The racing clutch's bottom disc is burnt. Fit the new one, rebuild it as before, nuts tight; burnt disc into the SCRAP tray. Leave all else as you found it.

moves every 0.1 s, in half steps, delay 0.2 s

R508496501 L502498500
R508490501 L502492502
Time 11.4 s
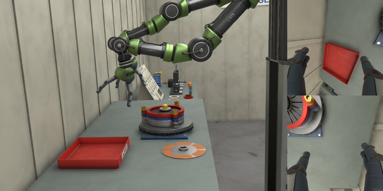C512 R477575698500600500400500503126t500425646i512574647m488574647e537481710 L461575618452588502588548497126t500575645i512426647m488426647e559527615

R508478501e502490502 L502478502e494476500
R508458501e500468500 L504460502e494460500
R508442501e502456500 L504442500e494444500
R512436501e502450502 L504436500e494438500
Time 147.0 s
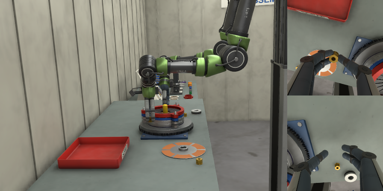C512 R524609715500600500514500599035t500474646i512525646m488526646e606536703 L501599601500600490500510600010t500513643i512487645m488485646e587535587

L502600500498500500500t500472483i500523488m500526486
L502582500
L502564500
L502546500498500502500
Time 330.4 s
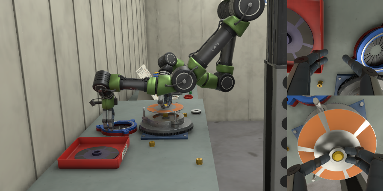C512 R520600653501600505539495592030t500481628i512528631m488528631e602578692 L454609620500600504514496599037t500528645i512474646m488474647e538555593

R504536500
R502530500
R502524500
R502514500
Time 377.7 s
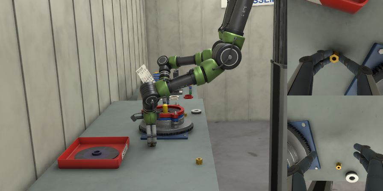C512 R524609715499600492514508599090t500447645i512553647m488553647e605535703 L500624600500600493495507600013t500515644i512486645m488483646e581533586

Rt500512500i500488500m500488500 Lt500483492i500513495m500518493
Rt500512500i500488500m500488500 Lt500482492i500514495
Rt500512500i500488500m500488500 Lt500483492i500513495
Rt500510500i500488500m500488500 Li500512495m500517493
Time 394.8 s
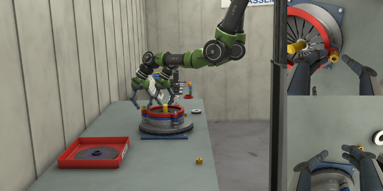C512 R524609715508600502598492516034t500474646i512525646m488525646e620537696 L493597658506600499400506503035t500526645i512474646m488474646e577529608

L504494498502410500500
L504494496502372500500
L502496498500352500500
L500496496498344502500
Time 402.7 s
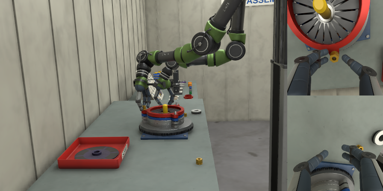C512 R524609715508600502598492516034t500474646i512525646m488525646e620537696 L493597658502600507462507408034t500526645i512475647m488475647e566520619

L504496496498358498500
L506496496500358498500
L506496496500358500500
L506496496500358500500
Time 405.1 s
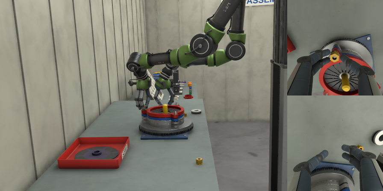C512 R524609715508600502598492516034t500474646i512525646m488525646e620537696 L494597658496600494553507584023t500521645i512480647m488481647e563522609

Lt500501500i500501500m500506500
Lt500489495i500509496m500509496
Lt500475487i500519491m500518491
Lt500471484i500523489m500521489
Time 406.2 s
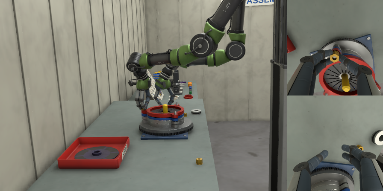C512 R524609715508600502598492516034t500474646i512525646m488525646e620537696 L494597658496600494553508584010t500515644i512486646m488490646e563522609

Lt500474486i500522490m500519490
Lt500473486
L502494496t500473485i500523489m500520489
Lt500472485
Lt500470483i500525488m500522488
Lt500468481i500526486m500524487
hold
Li500526487
hold
L502494496500518500500
L500494496500558500500
L500494494500598500500
L500494494500630500500
L500494494500646500500
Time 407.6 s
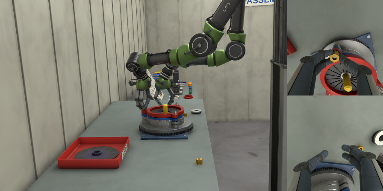C512 R524609715508600502598492516034t500474646i512525646m488525646e620537696 L494597658495600494561508579010t500515644i512486646m488490646e562521610

L500494494500652498500
L500494494500656498500
L498494494498656496500
L498494494498658498500
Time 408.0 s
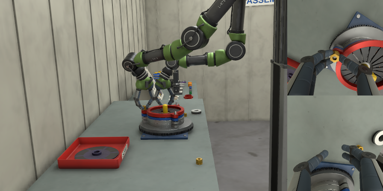C512 R524609715508600502598492516034t500474646i512525646m488525646e620537696 L494598658491600499598509517010t500515644i512487646m488490646e554513616

L498494494498658498500
L498494494498658498500
L498494496496658500500
L498494496496658500500
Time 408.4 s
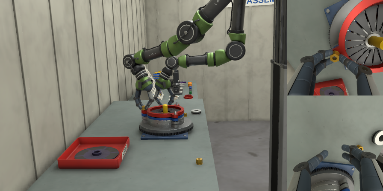C512 R524609715508600502598492516034t500474646i512525646m488525646e620537696 L493598658493600505577509437010t500515644i512487646m488490646e551508622

L498494496496658500500
L498494498496656500500
L498494498496656502500
L498494498496646502500
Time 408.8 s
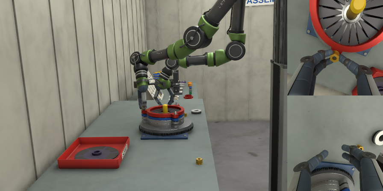C512 R524609715508600502598492516034t500474646i512525646m488525646e620537696 L493598658500600509502509400010t500515644i512486646m488490646e560515622

L500494498498628502500
L500494498498606502500
L500494498498588502500
L500494496498576502500
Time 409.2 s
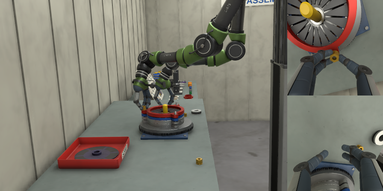C512 R524609715508600502598492516034t500474646i512525646m488525646e620537696 L493598658506600506429508430010t500515644i512486646m488489646e570523616

L500494496498566502500t500469482i500527486
L500494496500558502500
L500494496500548502500
R502498498 L500494496500536502500
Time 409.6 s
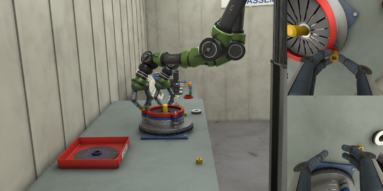C512 R524609715508600502598492516034t500474646i512525646m488525646e620537696 L493598658507600502406507468010t500514644i512486646m488489646e574527612

hold
hold
Lt500470482i500528485
hold
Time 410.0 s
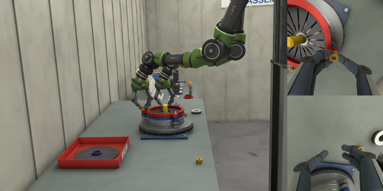C512 R524609715508600502598492516034t500474646i512525646m488525646e620537696 L493598659507600501401507489010t500514644i512485646m488490646e576528610

hold
Lt500482492i500517493m500514494
Lt500498500i500502500m500501500
Lt500501500i500499500m500499500
Lt500503500i500498500m500498500
Lt500504499i500498499m500497499
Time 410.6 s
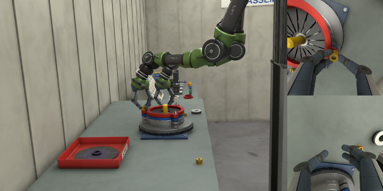C512 R524609715508600502598492516034t500474646i512525646m488525646e620537696 L493597659506600501401506491011t500515644i512484647m488489646e576528609

Lt500508500i500495499m500491499
Lt500508501i500493499m500488499
L506500494500500498500i500493499m500487499
Li500497500m500492500
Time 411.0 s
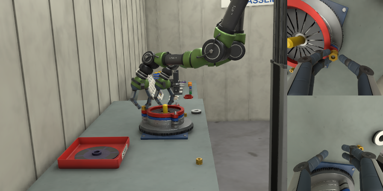C512 R524609715508600502598492516034t500474646i512525646m488525646e620537696 L492597659506600501401506491021t500519644i512479647m488484646e576528609

Lt500502501m500498501
L504490500i500501500m500502500
L504464500m500503500
L507446487m500502500
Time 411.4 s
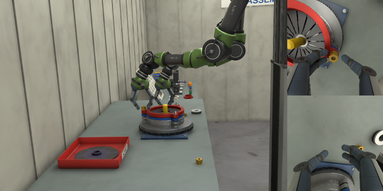C512 R524609715508600502598492516034t500474646i512525646m488525646e620537696 L492597658506600501401506491035t500525645i512474647m488472646e576528609

L511438461
L518448426
L526468394
L530484373
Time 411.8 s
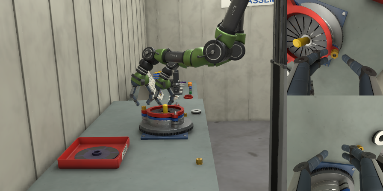C512 R524609715508600502598492516034t500474646i512525646m488525646e620537696 L493591656506600501401506491035t500526646i512474646m488475646e578529608

L531494363
L531496361500498500500
L531498361498494500500
L533498361498488500500
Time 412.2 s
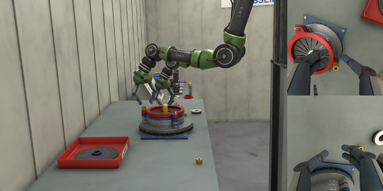C512 R524609715508600502598492516034t500474646i512525646m488525646e620537696 L497587638506600501401507491034t500526646i512474646m488475646e587534598

L533500361498482500500
L533500359500476500500
L533500359500470500500
L533498359500468500500
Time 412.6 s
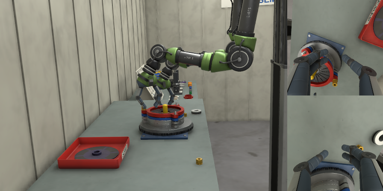C512 R524609715508600502598492516034t500474646i512525646m488525646e620537696 L502586616506600501401506486034t500526646i512474646m488475646e597536590

L533498361498468500500
L533498361498468500500
L533500361498470500500
L533500361498470500500
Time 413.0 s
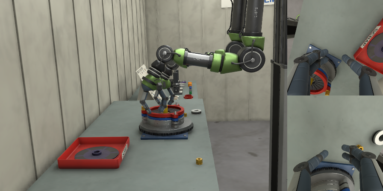C512 R524609715508600502598492516034t500474646i512525646m488525646e620537696 L507586594506600503405507470034t500526646i512474646m488475646e606537586

L533500361498468500500
L531508363498468498500
L532524367498468498500
L527552384500470500500
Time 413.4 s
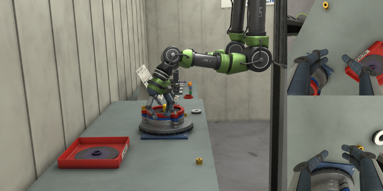C512 R524609715508600502598492516034t500474646i512525646m488525646e620537696 L512587571505600504411506454034t500526646i512474646m488475646e610537586

L521584412500472500500
L514602445498476500500
L508602471498482500500
L505580490498488500500
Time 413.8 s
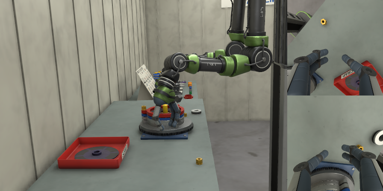C512 R524609715508600502598492516034t500474646i512525646m488525646e620537696 L516593552505600505421507440034t500526646i512474646m488475646e609537586

L504550498
hold
hold
hold
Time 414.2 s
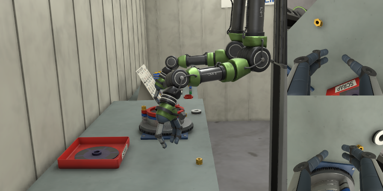C512 R524609715508600502598492516034t500474646i512525646m488525646e620537696 L516607549505600505426507433034t500526646i512474646m488475646e607537586

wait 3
L502500502
hold
L502500502
hold
hold
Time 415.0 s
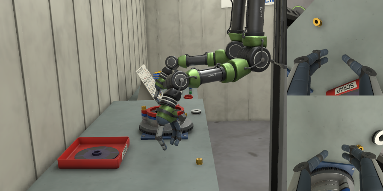C512 R524609715508600502598492516034t500474646i512525646m488525646e620537696 L517609549505600505426507433034t500526646i512474646m488475646e607537586

B496500500
B485500500
B469500499
B456500498
B450501498
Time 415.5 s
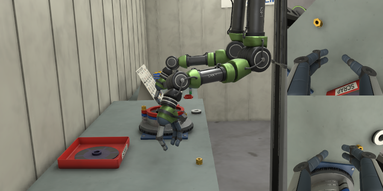C512 R525609714508600502598491516034t500474646i512525646m488525646e622537696 L518609549506600505426507433034t500526646i512474646m488475646e610537585

B453501499
B462500499
B478500499
hold
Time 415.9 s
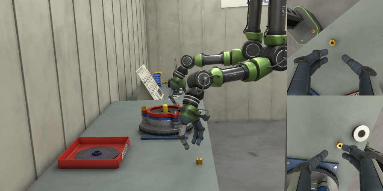C512 R548608712507600502599492515034t500474646i512525646m488525646e643537693 L540608546505600505426507433034t500526646i512474646m488475646e630537583

hold
hold
hold
hold
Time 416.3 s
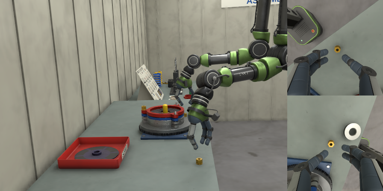C512 R552609711508600502599492515034t500474646i512525646m488525646e647537693 L544609546505600505426507434034t500526646i512474646m488475646e634537581

hold
hold
hold
hold
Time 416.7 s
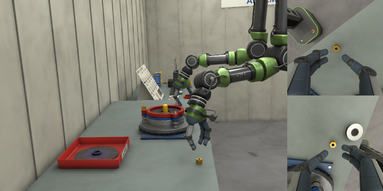C512 R552608711508600502599492515034t500474646i512525646m488525646e648537692 L544609545505600505426507434034t500526646i512474646m488475646e635537582

hold
hold
hold
hold
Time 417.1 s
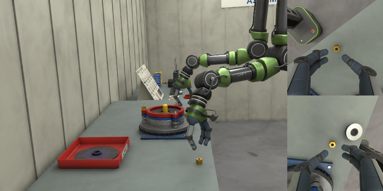C512 R552609711508600502598492515034t500474646i512525646m488525646e648537692 L543609546505600505426507434034t500526646i512474646m488475646e635537582

R504498500500478500500 L504498500500478500500
R500502500500452500500 L500498500500454500500
R498504500500420500500 L498500500500422500500
R498504500500394500500 L500500500500398500500
